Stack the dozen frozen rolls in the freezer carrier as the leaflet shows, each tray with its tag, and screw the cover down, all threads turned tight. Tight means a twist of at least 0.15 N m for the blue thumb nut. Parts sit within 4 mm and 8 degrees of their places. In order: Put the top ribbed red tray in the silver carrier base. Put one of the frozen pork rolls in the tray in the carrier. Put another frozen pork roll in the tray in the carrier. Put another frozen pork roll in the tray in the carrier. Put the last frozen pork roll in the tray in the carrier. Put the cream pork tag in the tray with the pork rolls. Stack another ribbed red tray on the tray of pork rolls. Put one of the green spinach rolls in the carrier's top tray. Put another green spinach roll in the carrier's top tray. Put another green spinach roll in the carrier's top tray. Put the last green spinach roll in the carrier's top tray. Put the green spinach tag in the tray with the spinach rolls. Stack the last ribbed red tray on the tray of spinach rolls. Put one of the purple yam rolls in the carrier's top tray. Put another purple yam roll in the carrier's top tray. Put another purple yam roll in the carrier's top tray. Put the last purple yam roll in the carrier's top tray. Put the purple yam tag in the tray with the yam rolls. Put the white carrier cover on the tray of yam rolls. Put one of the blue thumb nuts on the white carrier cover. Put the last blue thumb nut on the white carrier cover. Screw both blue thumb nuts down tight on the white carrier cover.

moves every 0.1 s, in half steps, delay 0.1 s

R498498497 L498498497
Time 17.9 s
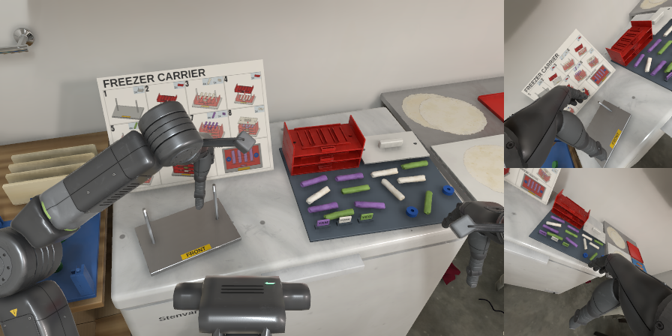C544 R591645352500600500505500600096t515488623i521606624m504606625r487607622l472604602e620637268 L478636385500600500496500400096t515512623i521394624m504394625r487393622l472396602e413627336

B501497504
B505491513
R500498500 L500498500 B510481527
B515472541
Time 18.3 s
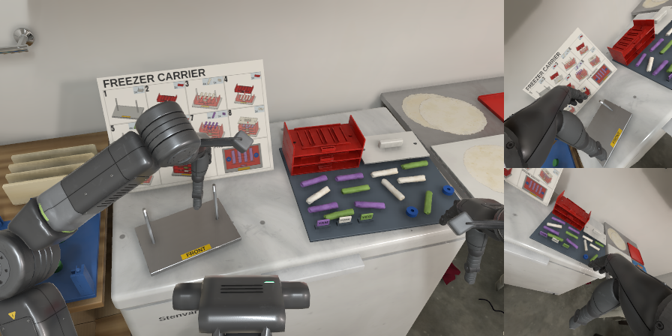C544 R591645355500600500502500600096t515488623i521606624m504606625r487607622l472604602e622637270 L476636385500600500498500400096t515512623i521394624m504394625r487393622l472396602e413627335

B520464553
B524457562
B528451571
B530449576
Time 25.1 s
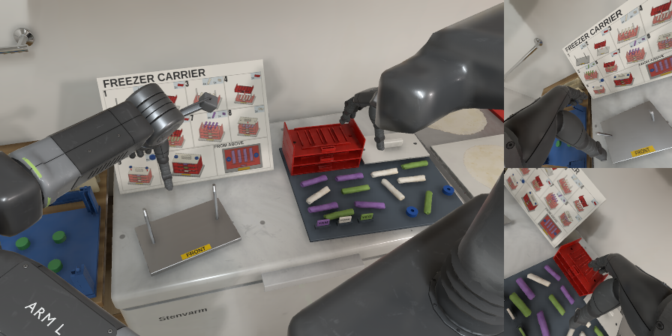C544 R565645434500600500445500584096t515488623i521606624m504606625r487607622l472604602e646572382 L453636395500600500555500416096t515512623i521394624m504394625r487393622l472396602e429577304

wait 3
R498496497
Ri499500500m500493500r500499500
Ri497500500m500467494r500480501l501492504
Ri495500500m501444473r501448487l503463506
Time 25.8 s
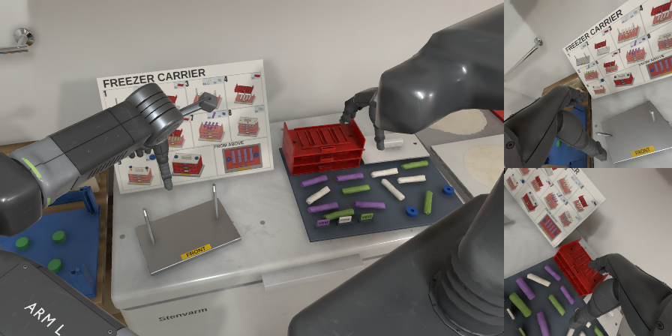C544 R565645434500600500445500584096t515488623i521606624m504602625r487606622l472604602e646572382 L453636395500600500555500416096t515512623i521394624m504394625r487393622l472396602e429577304

Ri495500500m502448456r502436457l507439486
Rm501470460r502456447l507444457
Rr502484459l505472452
Rm501497492r501498485l501496470
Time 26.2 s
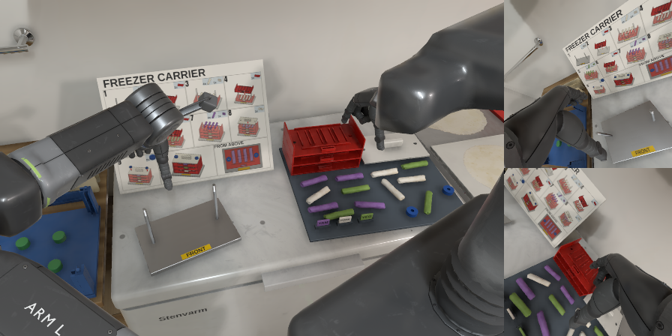C544 R565645434500600500445500584072t515488623i515605624m506545582r489540577l480539579e646572382 L453636395500600500555500416096t515512623i521394624m504394625r487393622l472396602e429577304

Rm501499494r500500498l500501493
Rr500500498l500500498
Rr500500498l500500498
Rl500500498
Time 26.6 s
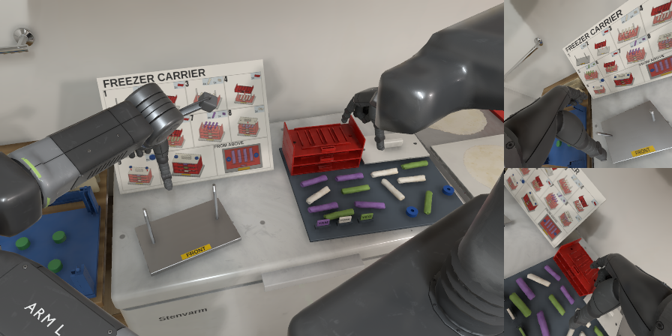C544 R565645434500600500445500584072t515488623i515605624m506543575r490540569l479539561e646572382 L453636395500600500555500416096t515512623i521394624m504394625r487393622l472396602e429577304

Rr500500498
Lr500504501
Li501500500m501500500r500524499l501512505
Li502500500m502500500r501558481l504543504
Lr502561455l507563481
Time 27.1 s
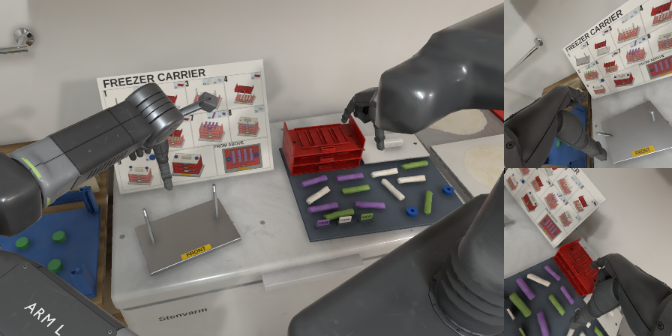C544 R565645434500600500445500584072t515488623i515605624m507543574r490540566l479539560e646572382 L453636395500600500555500416096t515512623i522394624m504394625r487408622l472402605e429577304

Li502500500r503540449l506551455
Ll503524457
Ll500502476
Ll500500494
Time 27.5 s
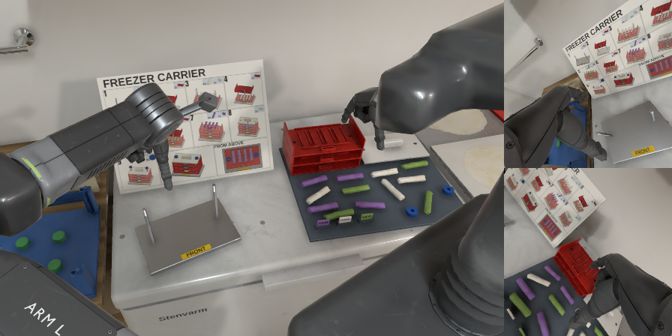C544 R565645434500600500445500584072t515488623i515605624m507543574r490540566l479539560e646572382 L453636395500600500555500416096t515512623i524395624m506394625r490460571l479462565e429577304

Lr500500496l501500496
hold
Lr500500498
hold
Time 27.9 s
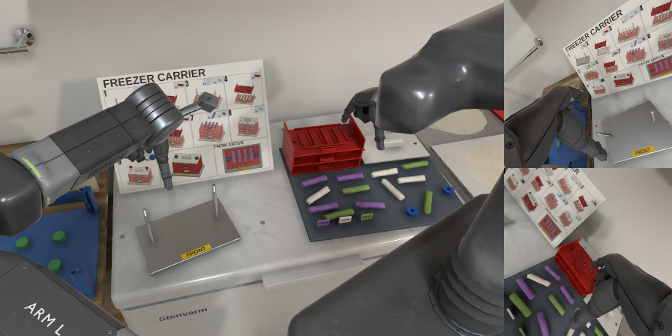C544 R565645434500600500445500584072t515488623i515605624m507543574r490540566l479539560e646572382 L453636395500600500555500416096t515512623i524395624m506394625r490460566l479461560e429577304

R502496499
R507496503
R516494509502504499500 Lr500499500
R524492515
R533490521503506498500
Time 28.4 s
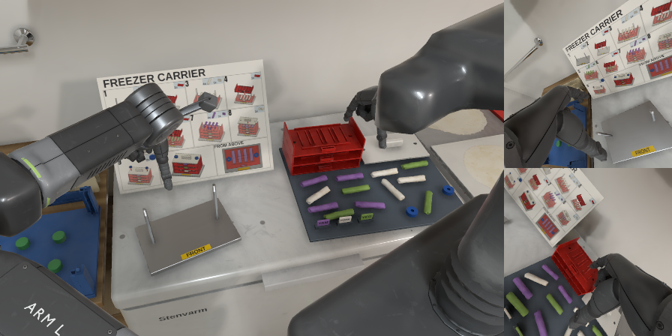C544 R567645436500600500447500585072t515488623i515605624m507543574r490540566l479539560e647572382 L453636395500600500555500416096t515512623i524395624m506394625r490460567l479461560e429577304

R539488527503506498500
R549488530501508497500
R554490531501508497500
R557494532499508498500
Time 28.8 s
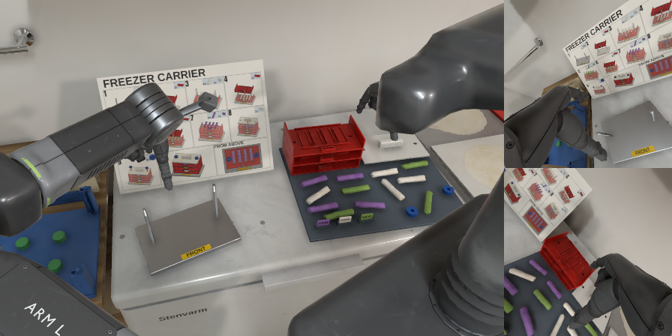C544 R576643442502600501450500587072t515488623i515605624m507543574r490540566l479539560e651576379 L453636395500600500555500416096t515512623i524395624m506394625r490460567l479461560e429577304

R559498530499506498500e523540487
R558502529496504498500e524544486
R555508525494502499500e521550488
R548514521493498500500e514558496
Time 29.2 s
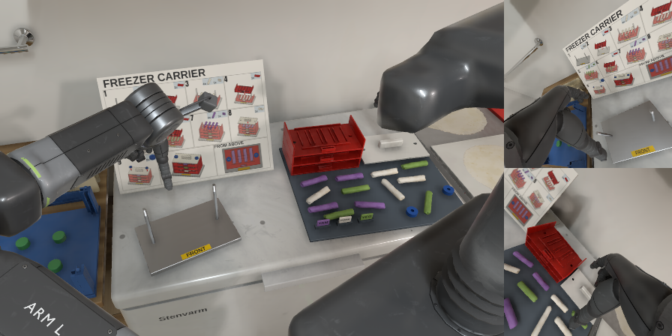C544 R587643448502600499454502589072t515488623i515605624m507543574r490540566l479539560e656583376 L453636395500600500555500416096t515512623i524395624m506394625r490460567l479461560e429576304

R537518519492494503500e512562497
R524522515491490504500e504564507
R512526514489484505500
R496526512489480505500
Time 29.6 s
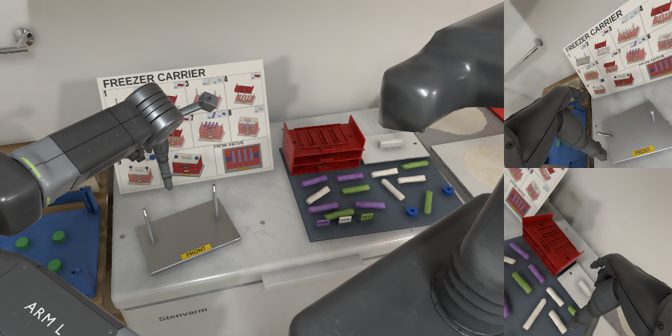C544 R594648452500600493449506586072t515488623i515605624m507543574r490540566l479539560e659595375 L453636395500600500555500416096t515512623i524395624m506394625r490460567l479461560e429576304

R483524511490476507500e479558526
R468520509492470506500e471550532
R456512510494466506500e464540536
R445506508496464508500e457536541
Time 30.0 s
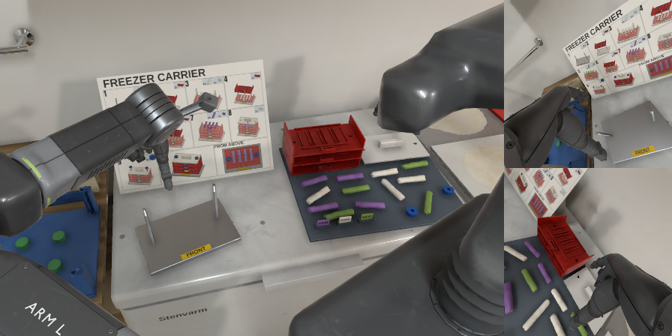C544 R590653454498599486434509575072t515488623i515605624m507543574r490540566l479539560e655606380 L453636395500600500555500416096t515512623i524395624m506394625r490460567l479461560e429577304

R438498508498462508500e455530540
R433490508502458506500e450518543
R431482508503458505500e445506547
R431472508505458504500e443498545
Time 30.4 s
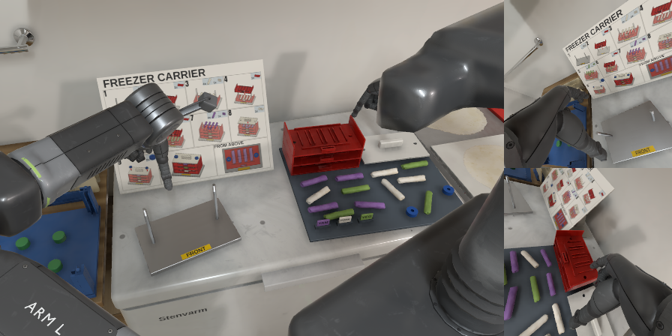C544 R578653456497599484416506554072t515488623i515605624m507543574r490540566l479539560e646612388 L453636395500600500555500416096t515512623i524395624m506394625r490460567l479461560e429577304

R431466505508458504500e444492542
R436462505509460503500e446484538
R442458503509464503500e450480533
R449456503511466502500e456478527
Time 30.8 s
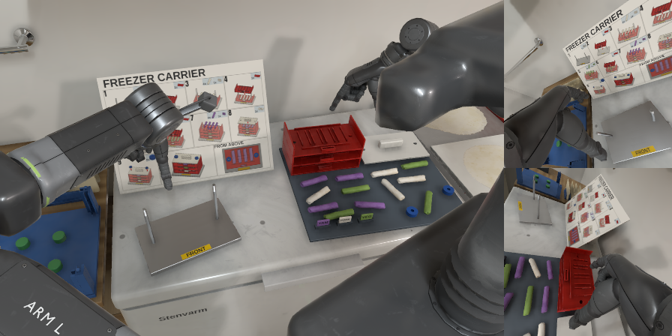C544 R565647458499599488404502528072t515488623i515605624m507543574r490540566l479539560e635611397 L453636395500600500555500416096t515512623i524395624m506394625r490460567l479461560e429576304

R453456502511470502500e457476526
R461458502510474501500e463474520 L501498497
R467460501509478499500e465474519
R473464499509480499500e470478516
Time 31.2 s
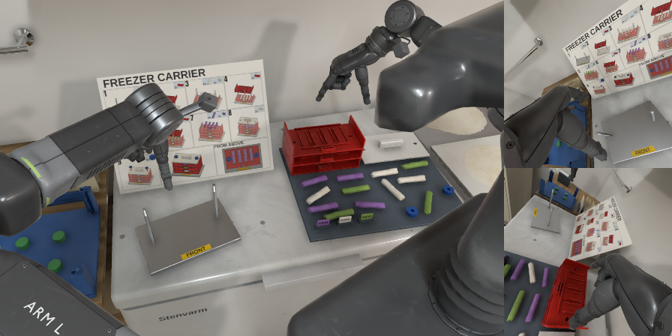C544 R556639460500600495400500509072t515488623i515605624m507543574r490540566l479539560e626606402 L453636395500600500555500416096t515512623i524395624m506394625r490460567l479461560e429576304

R477472498507484500500e476482511
R484478498506490501500
R492484498503494501500
hold
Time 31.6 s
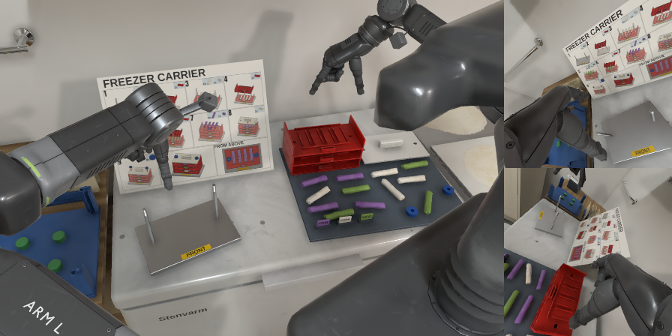C544 R552634460500600499400500499072t515488623i515605624m507543574r490540566l479539560e622602404 L453636395500600500555500416096t515512623i524395624m506394625r490460567l479461560e429576304

R498496497
hold
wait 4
R501496494
R500496493
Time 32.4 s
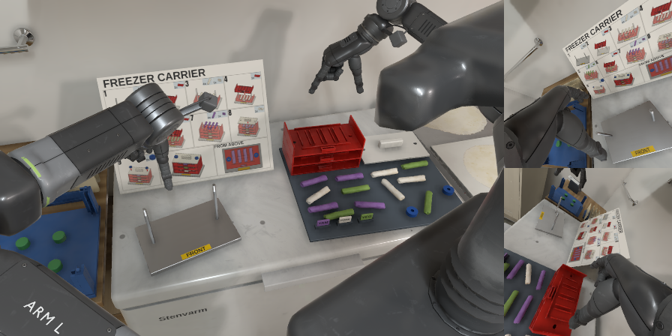C544 R552633460500600499400500498072t515488623i515605624m507543574r490540566l479539560e621602404 L453636395500600500555500416096t515512623i524395624m506394625r490460567l479461560e429576304

hold
hold
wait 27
R497500499500498500500t500502501i500492502 L492490491500504500500t500498501i500505501m500502500
R497504502502494499500t500507502i500487502 L484480484500510500500t500493501i500511501m500508500
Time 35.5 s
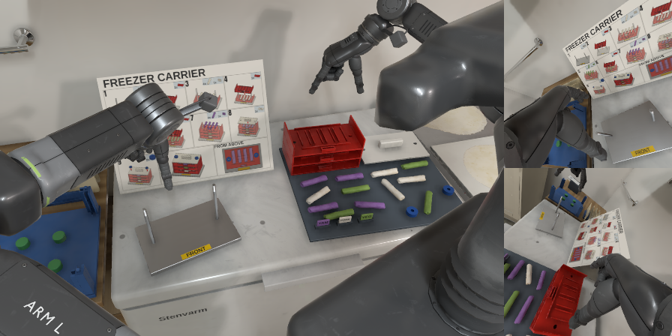C544 R552633460500600499400500498072t515488623i515605624m507543574r490540566l479539560e621602404 L453636395500600500555500416096t515512623i524395624m506394625r490460567l479461560e429576304

R497508502502494499500t500512501i500484497 L477478477500516500500t500489501i500514501m500512500
R496508501501494502500t500513501i500488494 L472484473500518500500t500488501i500512500m500512500
R497508502501494502500t500510500i500489487 L467492469502520499500t500487500i500511500m500512500
R497508502500494500500i501489485 L463498467502524499500t500488500i500511500m500512500
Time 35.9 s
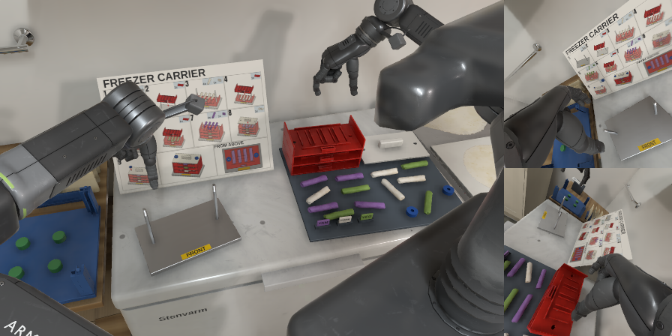C544 R551635461500600500400500494049t515501626i515587621m507543574r490540566l479539560e620603405 L449633391500600500545500411077t515500624i524410626m506406625r490460567l479461560e426576298

R497512502502494499500t500502497i501489488 L461504463500526500500t500488500i500511500m500512500
R497518502500494500500t500505493i501490495 L459508465500526500500t500488500i500511500m500512500
R497522502500494500500t501510485i501491499 L461510463500524500500t500489500i500511500m500512500
R497524502500494500500t501511484i502488500 L461510463500526500500t500490500i500505500m500510500e486514450
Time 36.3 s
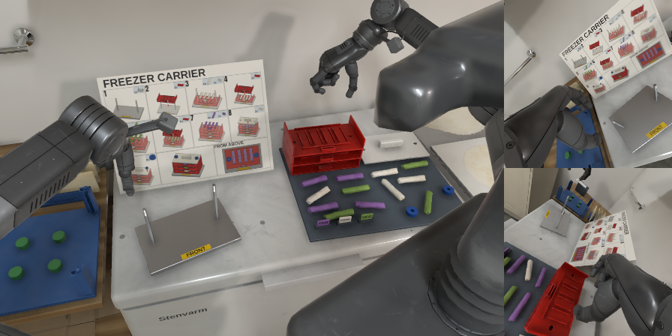C544 R551639462500600500401500489036t515507621i516573608m507543574r490540566l479539560e618604406 L441634384500600500529500404048t515486625i524424626m506421625r490460567l479461560e422580287

R497526502502494499500t501510488i501495500 L462510465500526500500t500497500i500504500m500505500
R498526504502494499500t501509494i501495500 L462510465500526500500t500497500m500503500
R499526503500494500500t501510498i500498500 L461512463500524500500t500501500
R498528501t501511499 L461512463502524499500t500492499i499505499m500505499r500500498l500499499
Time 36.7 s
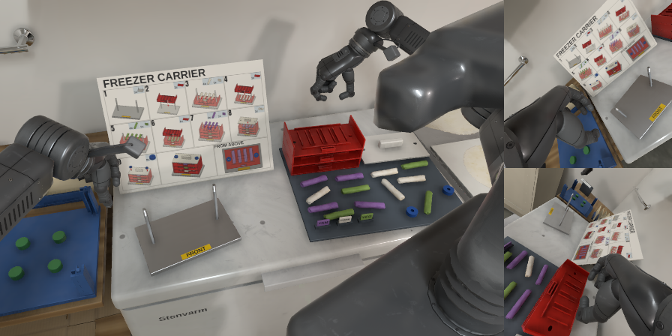C544 R550644463500600500401500485019t517520607i518564608m507543574r490540566l479539560e615606406 L433636378500600500512500401036t515479625i524429626m506429625r490460567l479461560e419583278

R497528499500498500500t501509500 L461512463502526499500t500498500i500500499m501500500r500500499
R499526498t499499499i500497499 L462514465500526500500t500494499i500502499m500503499l500500499
R502526499t500504497i501491496m500500498r500501498l500500498 L461518463500526500500t500501500i500498500m500498500r500500501l500500501
R502528499t500501500i499500500m500501500r500501500l500500499 L463520467500526500500
